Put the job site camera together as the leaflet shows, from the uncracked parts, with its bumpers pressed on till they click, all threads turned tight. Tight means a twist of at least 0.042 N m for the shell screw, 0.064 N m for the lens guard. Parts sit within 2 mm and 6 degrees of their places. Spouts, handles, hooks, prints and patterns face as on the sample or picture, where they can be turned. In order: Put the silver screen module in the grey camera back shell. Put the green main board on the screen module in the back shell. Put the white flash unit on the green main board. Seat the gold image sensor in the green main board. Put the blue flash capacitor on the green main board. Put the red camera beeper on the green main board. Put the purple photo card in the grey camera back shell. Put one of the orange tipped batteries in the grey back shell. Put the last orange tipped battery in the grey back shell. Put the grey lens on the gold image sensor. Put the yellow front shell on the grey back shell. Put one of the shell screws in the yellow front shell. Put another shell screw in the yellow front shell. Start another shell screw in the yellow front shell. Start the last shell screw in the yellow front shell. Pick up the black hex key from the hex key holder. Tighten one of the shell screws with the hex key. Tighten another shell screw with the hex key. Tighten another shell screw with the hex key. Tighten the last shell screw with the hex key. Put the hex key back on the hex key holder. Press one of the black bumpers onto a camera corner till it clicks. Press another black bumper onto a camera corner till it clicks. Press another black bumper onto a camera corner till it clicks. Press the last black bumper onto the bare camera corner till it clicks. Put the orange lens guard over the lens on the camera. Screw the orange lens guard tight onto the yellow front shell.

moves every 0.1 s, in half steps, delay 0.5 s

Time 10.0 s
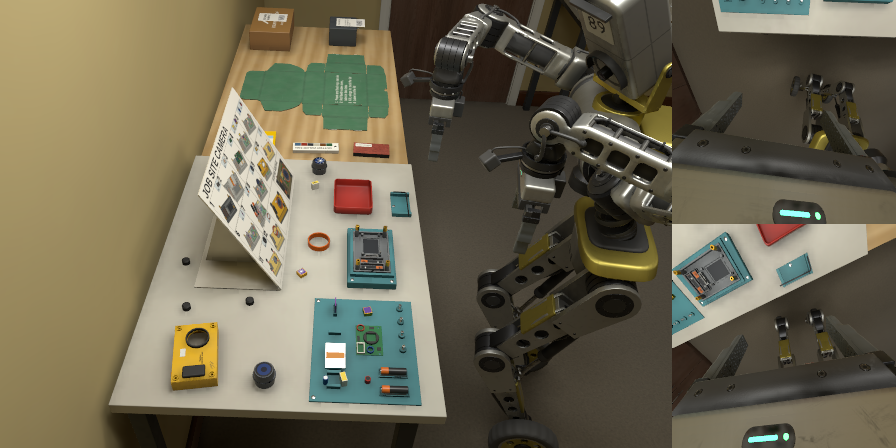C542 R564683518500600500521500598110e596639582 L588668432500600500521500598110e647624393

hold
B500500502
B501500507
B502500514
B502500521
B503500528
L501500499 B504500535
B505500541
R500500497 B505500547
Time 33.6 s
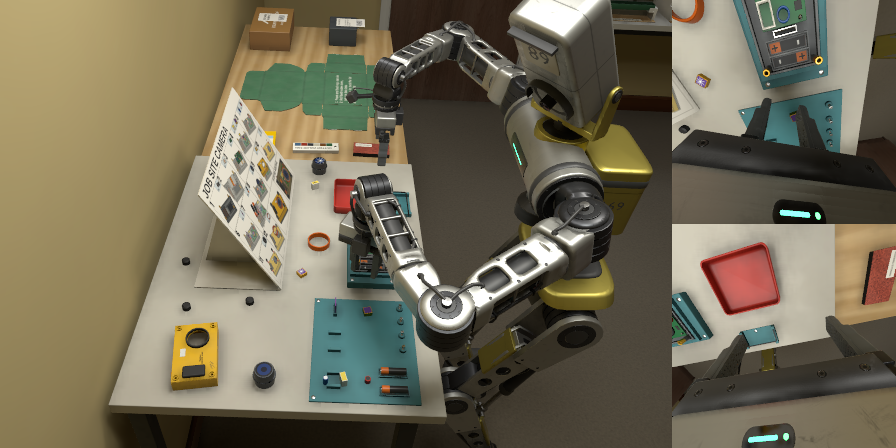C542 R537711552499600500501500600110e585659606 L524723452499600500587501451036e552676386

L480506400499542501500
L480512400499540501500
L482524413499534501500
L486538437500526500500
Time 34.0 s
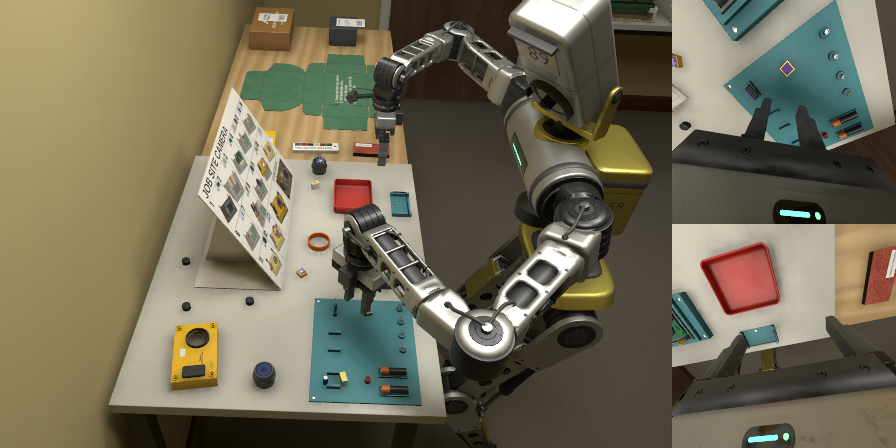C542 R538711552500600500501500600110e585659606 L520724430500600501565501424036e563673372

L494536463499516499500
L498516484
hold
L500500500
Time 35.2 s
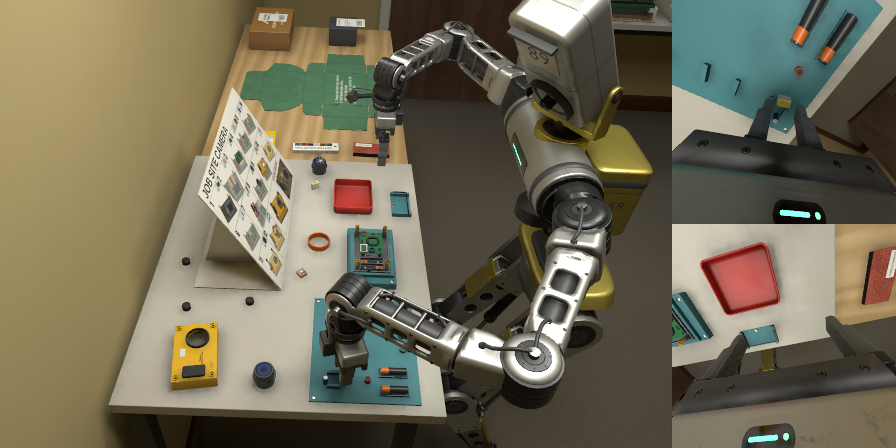C542 R538711552499600500501500600110e585659606 L514732398500600500527500404030e576673362

hold
L500500500500500500470
hold
hold
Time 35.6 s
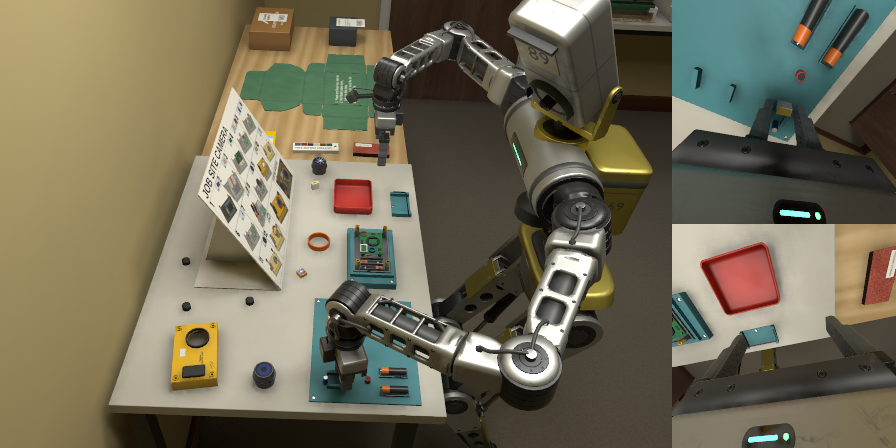C542 R537711552499600500501500600110e585659606 L514737398500600500526500403030e576675363

hold
L500492500
L500480500
L502462510500502500500
L505440530500504500500e489476503
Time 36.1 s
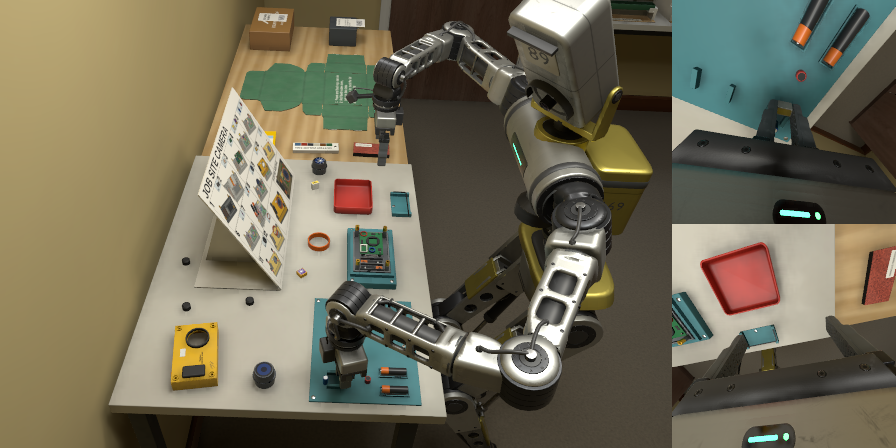C542 R537711552499600500501500600110e585659606 L514737398500600500526500403019e576675363

L508438558500506500500e480480509
L513456588500508500500
L514478606500510500500
L514490612500512500500
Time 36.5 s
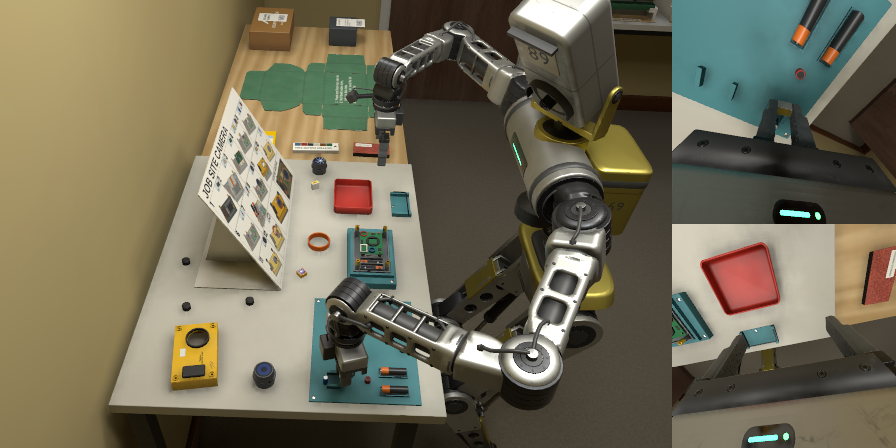C542 R537711552499600500501500600110e585659606 L514735398500600500526500403019e576674363

L514494612501512499500
L517496611501510499500
L517496611500510500500e441504563
L514496612500512500500e443498567
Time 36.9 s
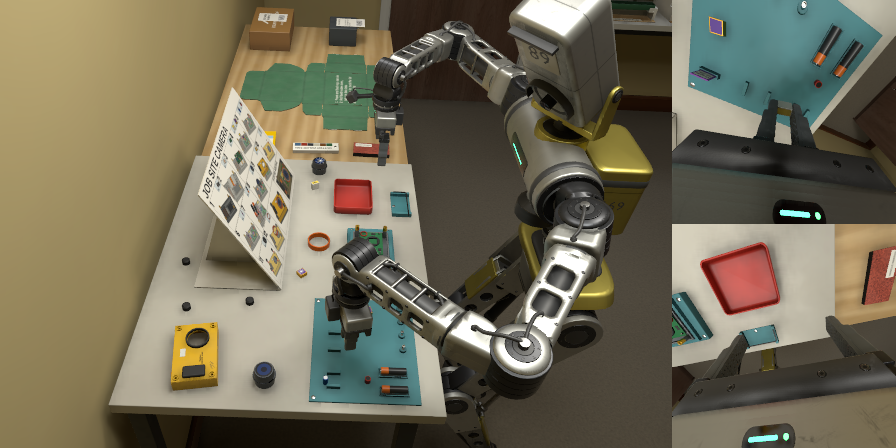C542 R538711552499600500501500600110e585659606 L516723413500600500521500402019e572671365

L514496612501512499500
L516496610501510499500
L517500611500510500500
L516504613501510501500
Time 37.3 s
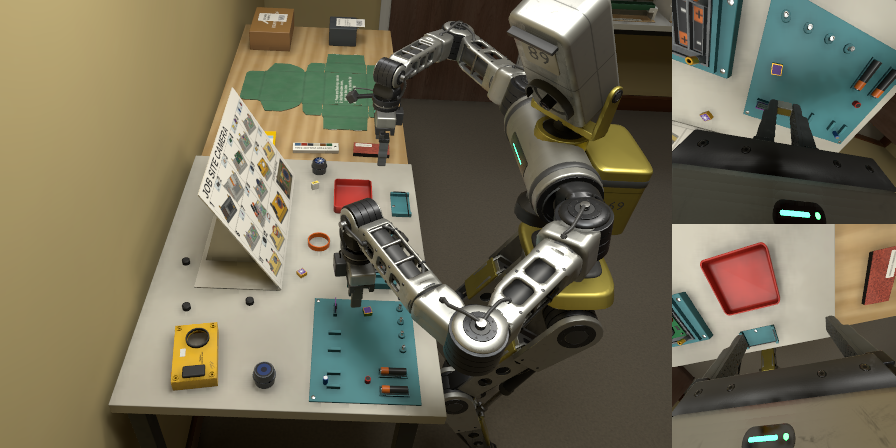C542 R537711552500600500501500600110e585659606 L520722438500600500512500401019e560674375

L513516596501508501500
L509530568
L506532540501502499500
L502516516500502500500
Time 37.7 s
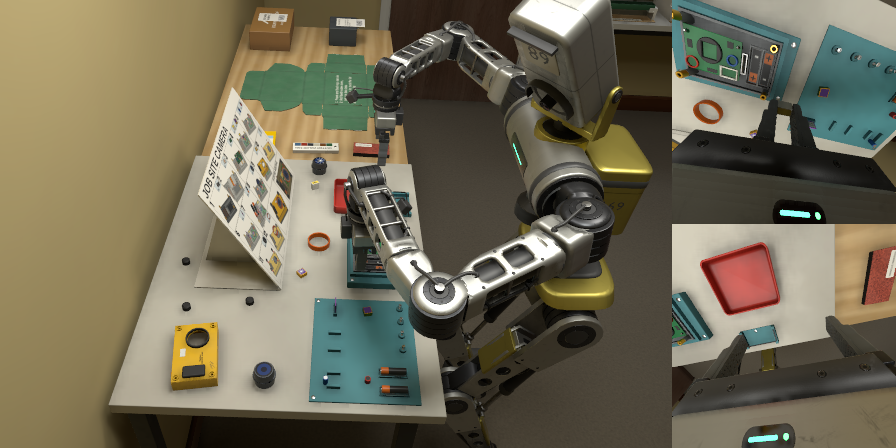C542 R537711552499600500501500600110e585659606 L523721462501600500504500400019e548674392

hold
hold
hold
hold
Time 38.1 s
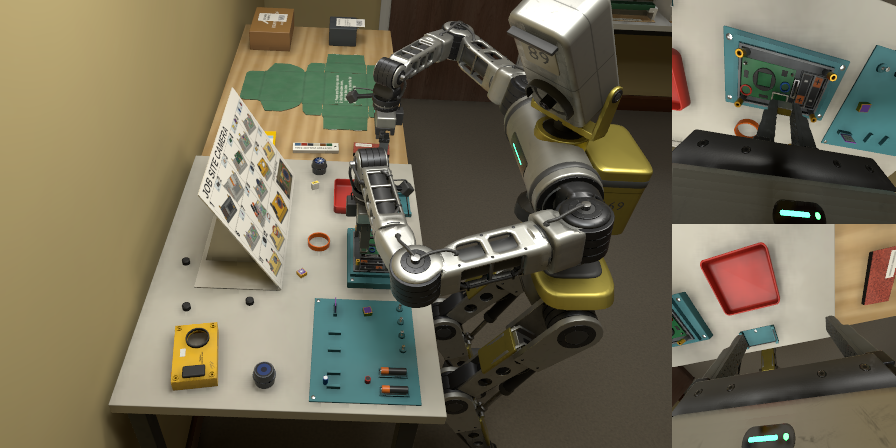C542 R537711552499600500501500600110e585659606 L526725480501600500499500400019e541676409

L501504499
L501510499
L500518500
L499522499
L500514500
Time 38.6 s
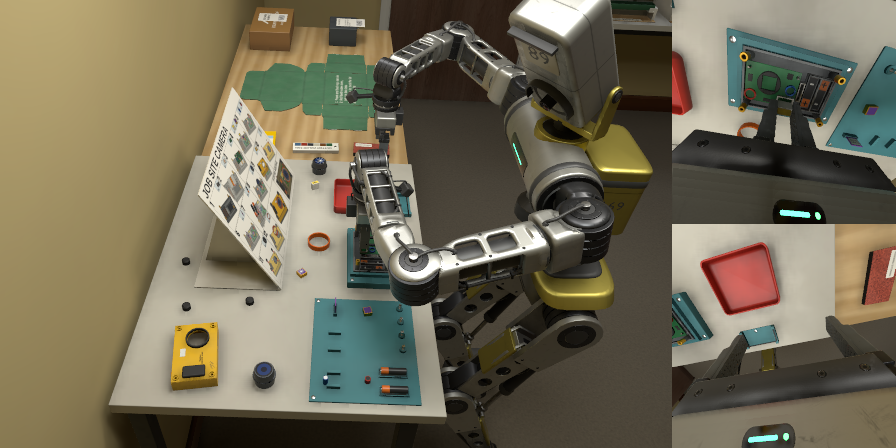C542 R537711552499600500501500600110e585659606 L526726481500600500498500400019e541677411

hold
L500504500
L500502500500500500500
L500500500
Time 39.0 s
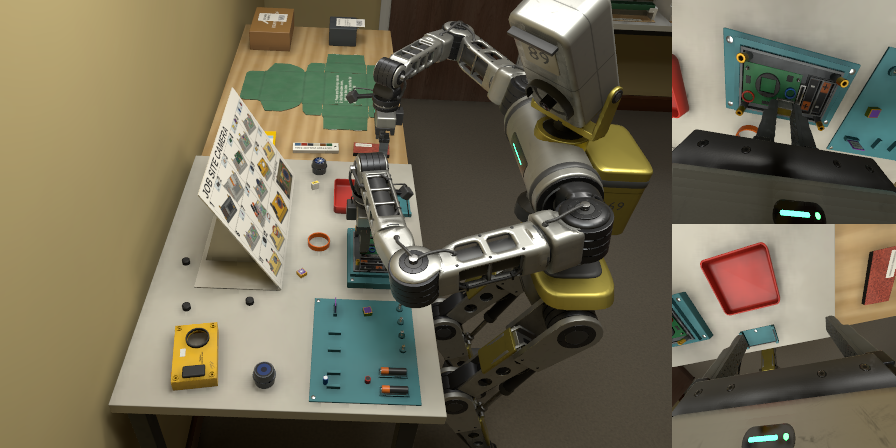C542 R538711552499600500501500600110e585659606 L526728481500600500499500400019e541678411

hold
hold
L500500500500500500510
L500500500500500500509
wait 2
L500492500
L500478500
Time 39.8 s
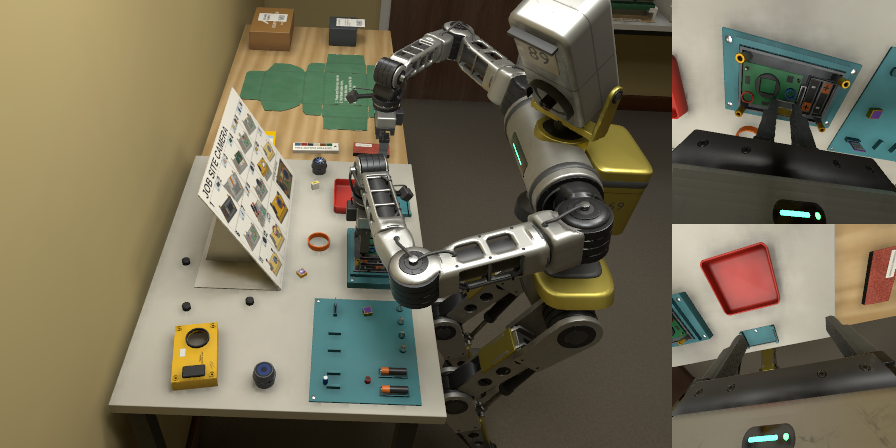C542 R538711552500600500501500600110e585659606 L526729481500600500499500400019e542679411

L501468484500498500500
L501466459500494500500
L500474431500488500500
L502488412500484500500
L503498405500482500500e536494415
